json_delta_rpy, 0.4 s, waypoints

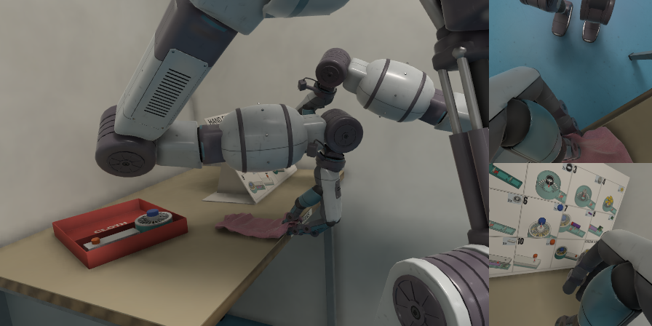R 613 -36 160, 1 0 -100, 99 17 1, 32, tips 22 32 153, 30 84 155, 6 84 154. L 351 115 19, 53 62 -58, 37 45 81, 0, tips 20 -48 154, 30 -66 156, 5 -64 154. Base. Camera -432 378 358, 96 -20 -21, -22 -97 -8

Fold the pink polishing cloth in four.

{"right": {"position": {"x": -0.2, "y": -0.1, "z": 0.3}, "thumb": {"thumb_x": -0.3, "thumb_y": -0.4, "thumb_z": 0.2}, "index": {"index_x": 0.0, "index_y": 0.1, "index_z": 0.0}, "middle": {"middle_x": -0.1, "middle_y": 0.2, "middle_z": 0.3}}, "left": {"position": {"x": 2.5, "y": 2.6, "z": 20.9}, "rotation": {"roll": -2.3, "pitch": 1.9, "yaw": -0.1}, "thumb": {"thumb_x": 2.2, "thumb_y": -18.0, "thumb_z": -6.0}, "index": {"index_x": -1.1, "index_y": 13.2, "index_z": -4.9}, "middle": {"middle_x": 1.0, "middle_y": 3.1, "middle_z": -1.0}}, "base": {"forward": 0.1, "left": 0.0, "turn_left": 0.0}}
